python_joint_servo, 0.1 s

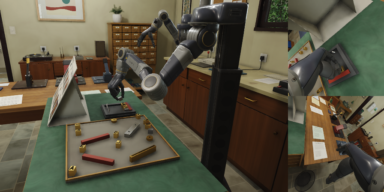R joints 93 72 -43 122 75 -108 27, 340 -402 311, 0 0 -100, 97 -26 0, 96, tips 15 -12 123, 21 106 124, 4 106 125, -13 107 122, -28 104 102. L joints 22 49 -69 92 30 -104 72, 470 74 70, -32 -12 -94, -87 -36 34, 8, tips 15 -30 124, 15 -62 126, 7 -45 63, -10 -43 56, -22 -42 51. Torso joints 582. Base. Camera 297 1156 446, 3 -95 -32, -100 -4 2
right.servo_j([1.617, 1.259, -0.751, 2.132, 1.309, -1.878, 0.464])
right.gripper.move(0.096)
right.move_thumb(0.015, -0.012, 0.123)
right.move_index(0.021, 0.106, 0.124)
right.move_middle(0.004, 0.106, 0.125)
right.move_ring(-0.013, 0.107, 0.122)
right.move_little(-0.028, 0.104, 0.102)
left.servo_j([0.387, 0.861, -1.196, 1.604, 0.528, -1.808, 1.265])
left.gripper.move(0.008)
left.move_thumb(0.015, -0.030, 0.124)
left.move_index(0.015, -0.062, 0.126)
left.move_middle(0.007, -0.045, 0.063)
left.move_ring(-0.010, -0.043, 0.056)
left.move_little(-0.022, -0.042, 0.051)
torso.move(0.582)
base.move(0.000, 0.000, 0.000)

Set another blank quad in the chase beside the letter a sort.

right.servo_j([1.616, 1.262, -0.749, 2.132, 1.312, -1.880, 0.467])
left.servo_j([0.349, 0.852, -1.192, 1.586, 0.536, -1.799, 1.278])
left.gripper.move(0.000)
left.move_thumb(0.016, -0.043, 0.120)
left.move_index(0.017, -0.048, 0.120)
left.move_ring(-0.010, -0.044, 0.055)
left.move_little(-0.021, -0.042, 0.051)
